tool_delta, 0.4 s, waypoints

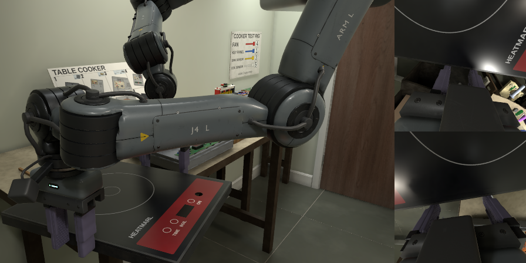R -76 328 721, 1 100 4, -93 0 36, 94. L -190 320 424, -1 100 -2, 93 0 -36, 40. Base. Camera 1195, 0 30 95, 100 -2 0

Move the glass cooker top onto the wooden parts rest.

R501585490500504483501 L536454499500503482499 B500500500
